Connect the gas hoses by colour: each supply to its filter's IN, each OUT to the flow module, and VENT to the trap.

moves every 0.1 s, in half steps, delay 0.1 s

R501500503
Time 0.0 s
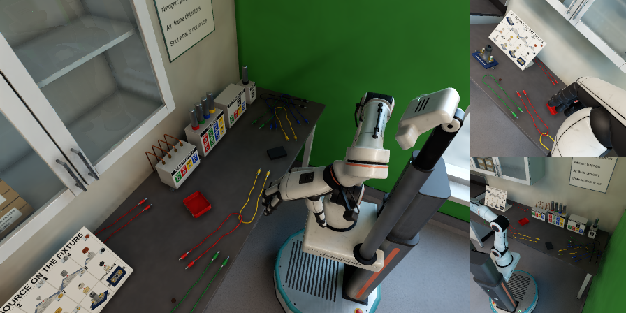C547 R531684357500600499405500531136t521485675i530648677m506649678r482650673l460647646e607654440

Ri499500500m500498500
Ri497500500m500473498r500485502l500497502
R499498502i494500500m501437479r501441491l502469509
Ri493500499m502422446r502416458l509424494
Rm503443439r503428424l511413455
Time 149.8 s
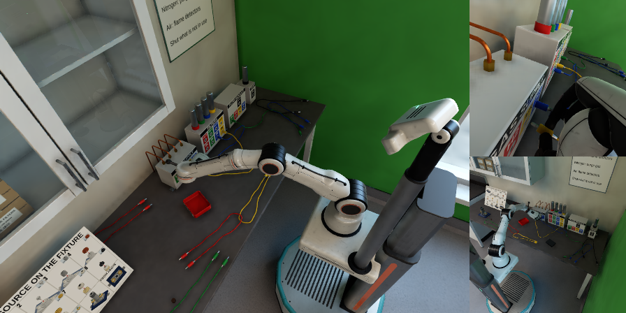C547 R425790494476593527550489586000t527551654i526580656m509565587r486563577l468561570e522697425

hold
hold
hold
R499498502500494500500
R496498502500490500500
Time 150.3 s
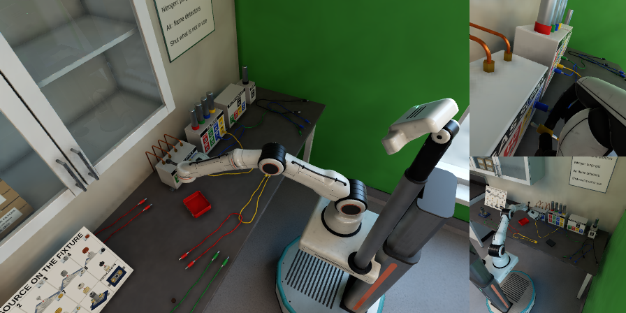C547 R425790495476593526550489586000t527551654i527580656m509564588r486562579l468560571e522697425

R495498504
R493498505
R493500505
R494498506
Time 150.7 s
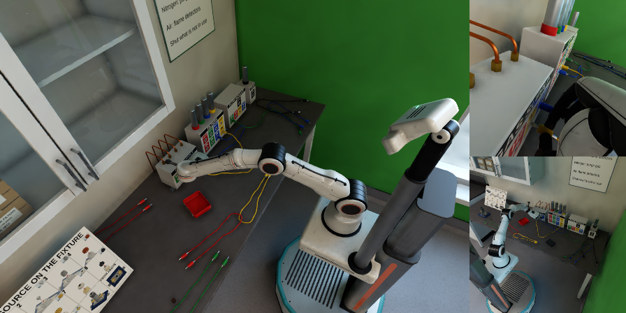C547 R422790495475593525546489588000t527551654i527580656m509564588r486562579l468560571e521698426

R494498506
R494498506
R492498507t503518491i503483490r500499500l501500501
R491496508t503521489i504480488m500500501
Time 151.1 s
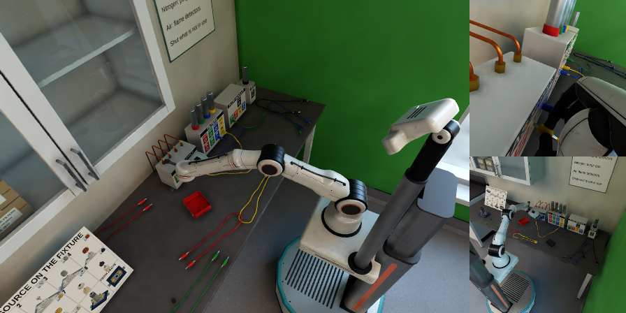C547 R421790496475593526547489588000t526551654i526580656m509564588r486562579l468560572e520700426

R491496508t504525487i505477485
R503498502t505528484i506474482
Rt504529483i506473482
hold
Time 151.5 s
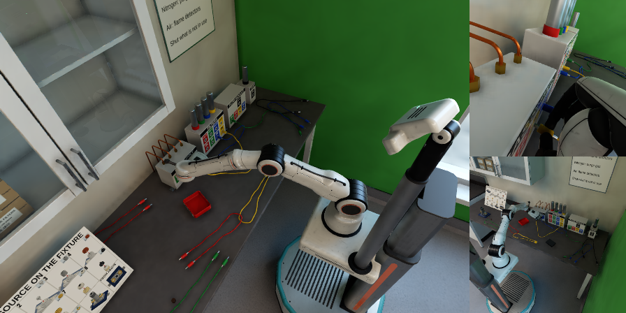C547 R421790496475593526547488588000t526552654i526579656m509564589r486561579l469560572e521699426

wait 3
Rt504531481i507471479
R496498507
R492498509497498501500
R490498510
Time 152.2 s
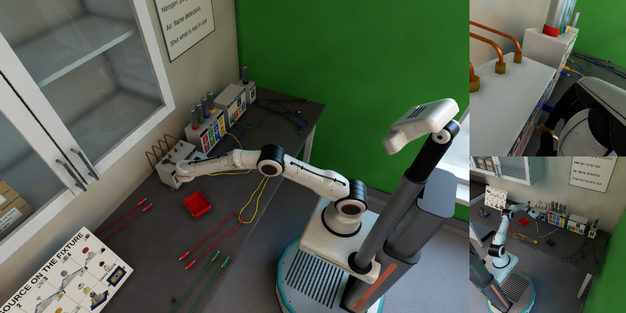C547 R421790496475593526547488587000t525552654i526579655m509564589r486561579l469560572e520699426

R489500512
R490500510
hold
hold
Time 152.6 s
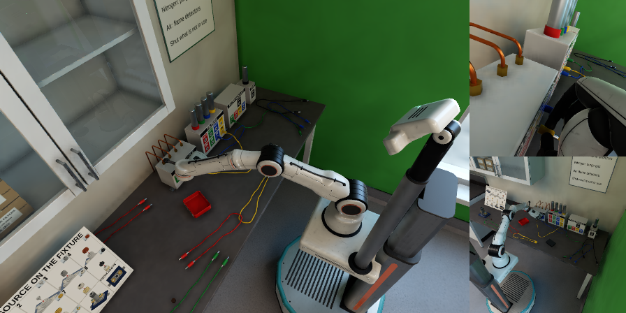C547 R420790497475593525547489587000t524552654i526579655m509564589r486561579l469560572e520701427

R493500508
R491498508
R491496508
R491496508
R491496508
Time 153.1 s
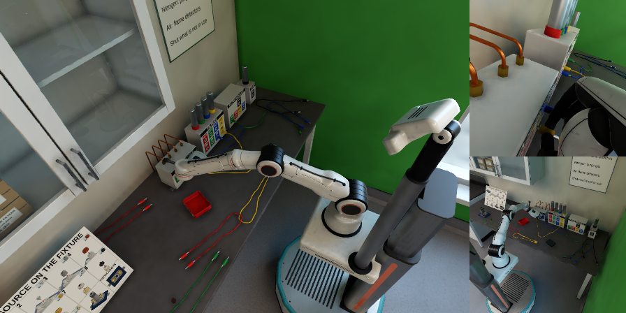C547 R420789497475593525547489587000t524552654i526579655m509564589r486561579l469560572e520701427

hold
hold
R493500508500502500500t504524487i505477486
R496500507500506500500t502508496i502491496
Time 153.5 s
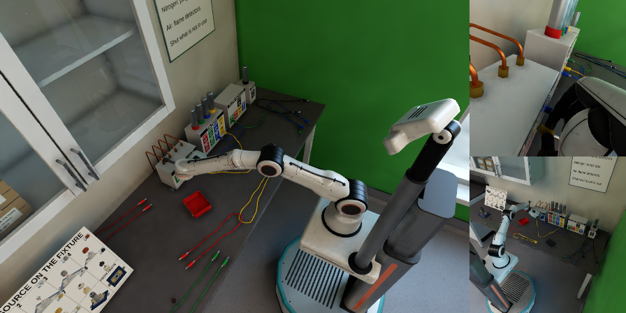C547 R420789497475593526548489587000t523552654i526579655m509564589r486561579l469560572e519702427

Rt500499500i500500501
R500502504t501499500i500501500
R507504499t501499500i499502500
R520506493498500499500t501499500i499503500
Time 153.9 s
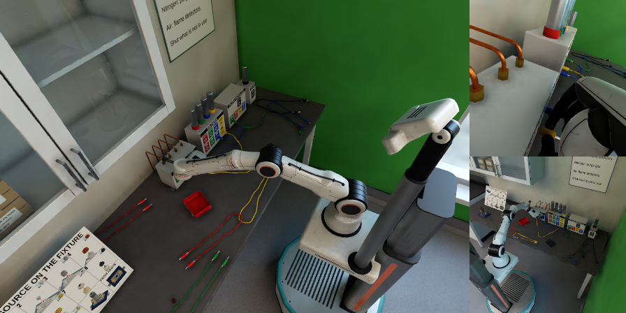C547 R420789497475593526549489586001t523550654i526581656m509564589r486561579l469560572e519702427

R530508487t500497500i499504500
R534510485t500497499i499505500
R523506492
Rt501500500i499503501
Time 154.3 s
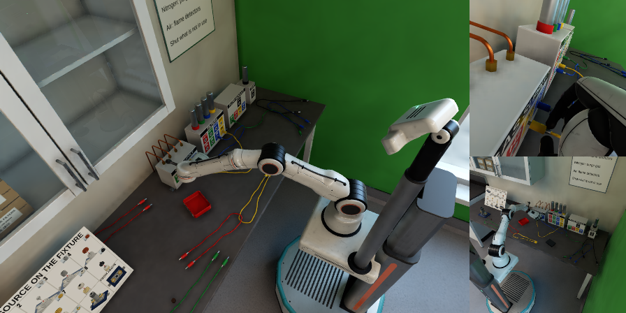C547 R425791495475593526550489586006t523547653i525584655m509564589r486561579l469560572e522697426

Ri499504501m500498505r500499502l500499502
Rm500499508r500497509l501497507
Rt501503501i500501502m500498515r500496514l501496512
Rt500505501i500497502
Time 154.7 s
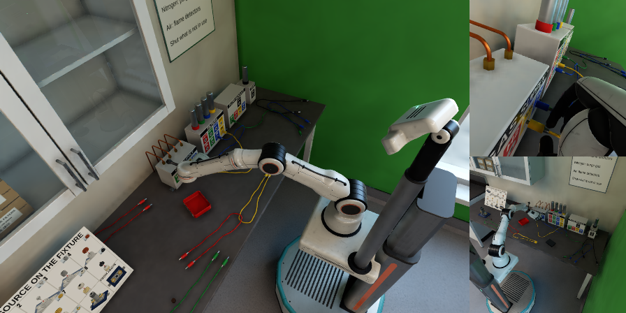C547 R425791495476593526549489586005t524548654i525586656m509562598r486558587l469556579e522697426

Ri500497501l501499506
Rt500504500i500495500
Rt500503500i500494500
Rt500498500
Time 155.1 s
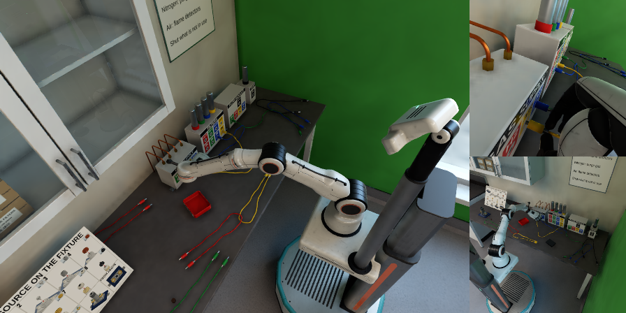C547 R425791495476593526550489586000t524552655i526581657m509561605r486557594l470555585e522697426

Ri501494500
Ri501494499
Ri501494499
Rt501507497i501494496r500500499l500500499
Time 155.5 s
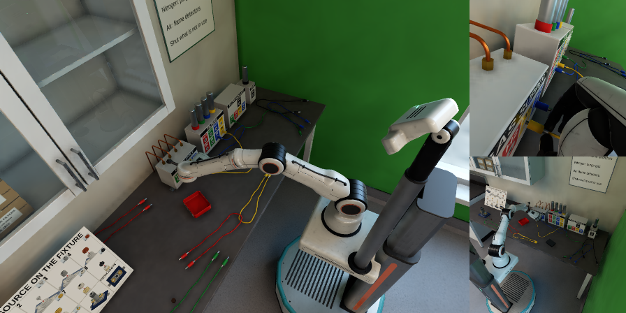C547 R425791495476593526550489586000t524550655i527575657m509561605r486557594l470555585e522697426

Rt503519491i503486490m500500496r500501496l500500497
Rt504528486i505478484r500500496l501500496
R500496500i505477484m500500495r500500496l501501496
R495492502t504527485i505476483m500500495r500500496l501501496
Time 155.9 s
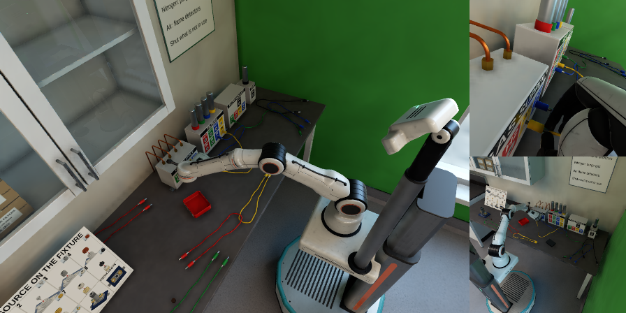C547 R425791495476593526550489586000t524554653i527575656m509562601r486557589l470556581e522697426

R486490504t505529483i506473481r500500496l501501496
R479490504t506532481i507470478m500500496r500501496
R475494504m500500496r500501496l500501497
R471494507t506530482m500500496r500501496l500501497
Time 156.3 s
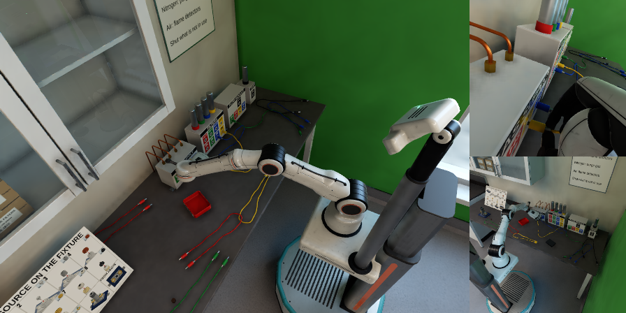C547 R424790495476594526551490586000t524556652i527575655m509562596r486558585l470557577e521698426

R468490507m500500496r499501496l500501497
R473490508m500501496l500501497
Rr499502498
Rm500502498l500501498
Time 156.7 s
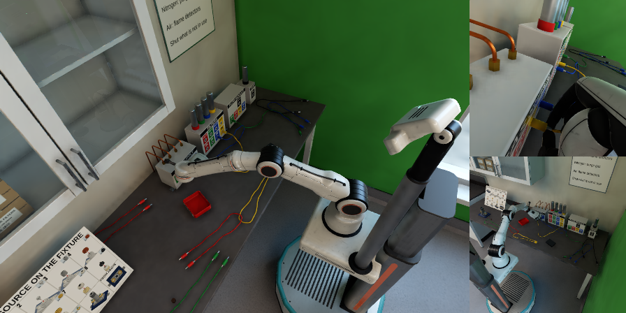C547 R422792495476594526551490585000t523560651i527574656m509563590r486559581l469558573e519702426

R477480508t506526484i507470477m500501499r500502499l500501499
Rt507528481i507470477r500502499
Rt507529481i507470476
R496470500
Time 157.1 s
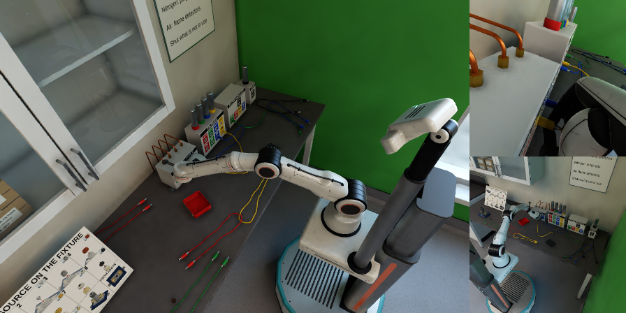C547 R420793496476594525550490586000t522561653i527572656m509564589r486561580l469559572e518703427

R510472499t506521487i505478483m500500503r500499502l501499502
R524474498t504502497i501497494m500496506r500498506l501499505
R526476499t503487502i498513499m499499513r500497511l502496508
R514476499t502484502i498515499m499499508r500498507l501498506
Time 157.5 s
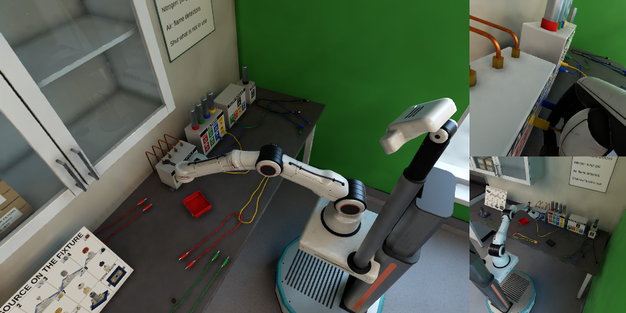C547 R423792496476594525550490586000t522559653i527574656m509561594r486559584l469558575e520700426

R508462498t501485502i498515502m500500505
R516452495t500493500i499507501m500500503r500500503l500500502
R541440493495496497500t501499500i500501500l500500502
R567438495490490497500m500500503r500500503l500500502
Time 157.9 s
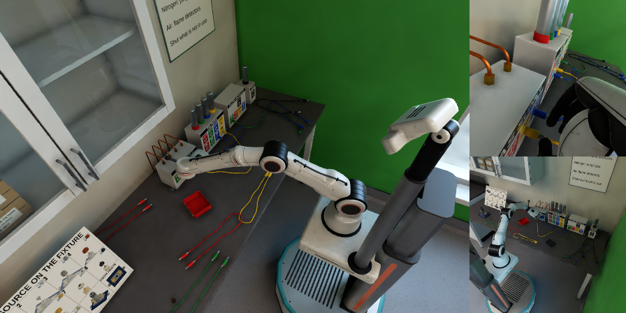C547 R425783495475593525549490586011t524543655i525589657m509561602r486558590l470556581e523694425

R559454497492492498500t500502500m500501503r500499502l500500503
R528482500r500499502
R505502498499500497500
hold
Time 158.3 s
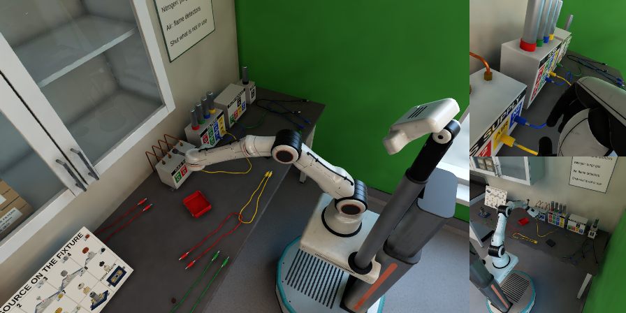C547 R435776494475595520545493589009t524545655i525589657m509562605r486557593l469556584e533680425

Rt500498500i500501500
R519494506497496498500t500493500i499507500
R543492513490488497500t499487501i498512500
R573490525484478496500t496484508i496516509
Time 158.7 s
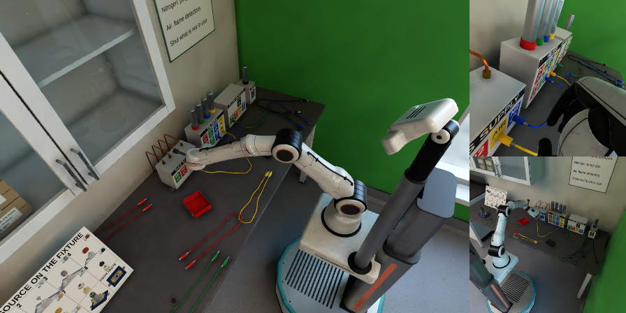C547 R437775494476595518543493590015t524541655i525593657m509562605r486557594l469556584e534679425

R598492535479470493500t496485516i497517519
R610492542476464493500t498485519i498515519
R612494541477462496500t502485513i500510510
R605494539479462500500t501489505i500510503
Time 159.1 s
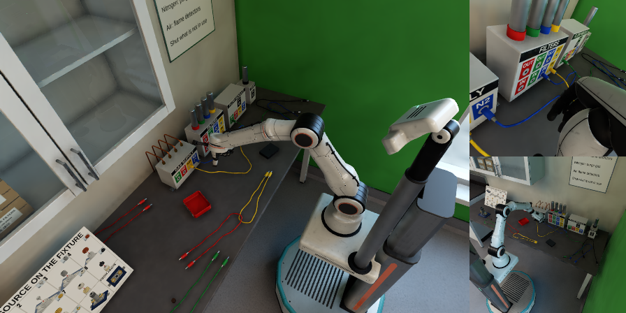C547 R461775502479598495516509598049t521518675i521616677m509562605r486557594l469556584e556663430

R590496533484464505500t500494501
R580496529485466505500t499496501i500505501
R572496527489470507500
R560496525493474508500t500498500
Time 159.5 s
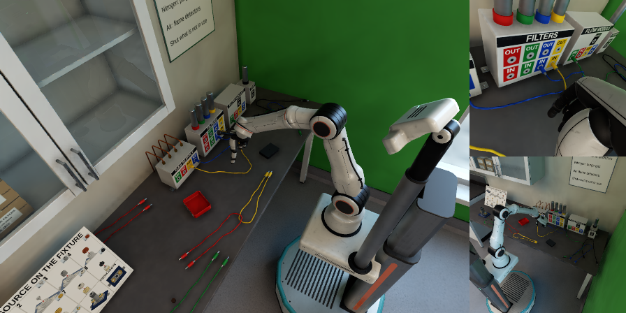C547 R477774507479596480492519598060t521511677i521623678m509562605r486557594l469556584e568658431

R554498522496476507500
R553496521496478507500
R553496523498478508500
R552496525500478509500
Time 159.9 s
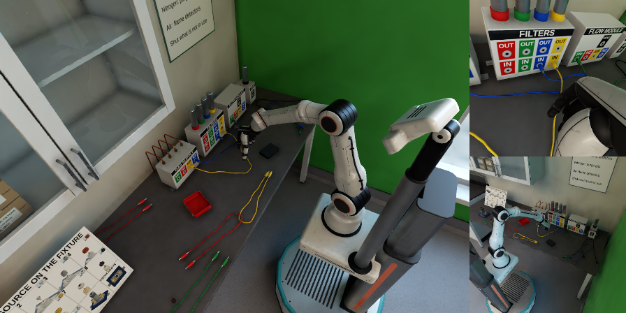C547 R489774512478594473473521594061t521510676i521623678m509562605r486557594l469556584e575656433

R552498525499478511500
R551498524499478511500
R558498528501476510500
R564498534506476510500
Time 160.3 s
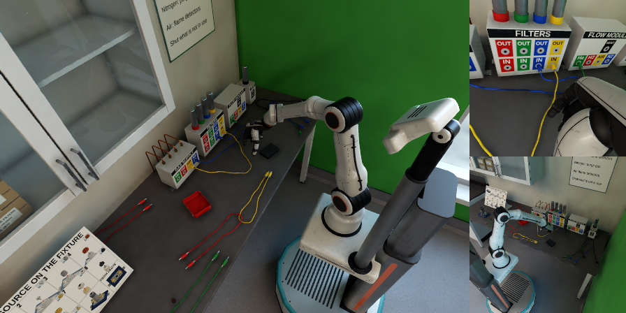C547 R500773518476592469456518588061t521510676i521623678m509562605r486557594l469556584e580656436

R569498537506476510500
R578498542507474511500
R590502551512472511500
R589526550513476510500
